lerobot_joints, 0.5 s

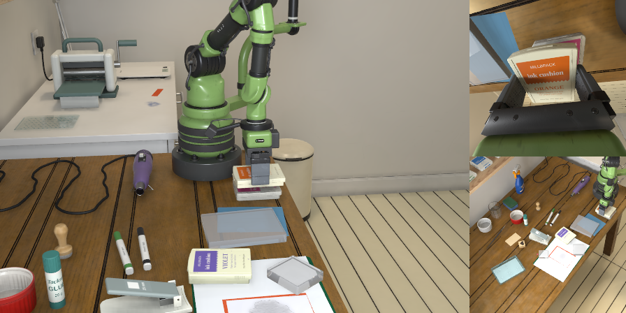R joints 16 45 142 7 -12 -61, 200 -58 60, 5 -3 -100, -70 71 -6, 86. Camera 856 -963 535, -58 73 -36, 78 62 0
{"j1.pos": 15.6, "j2.pos": 45.0, "j3.pos": 142.2, "j4.pos": 7.2, "j5.pos": -12.3, "j6.pos": -61.1, "grip.pos": 91}

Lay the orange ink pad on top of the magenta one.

{"j1.pos": 11.0, "j2.pos": 53.0, "j3.pos": 144.9, "j4.pos": 11.0, "j5.pos": -24.3, "j6.pos": -54.5, "grip.pos": 100}
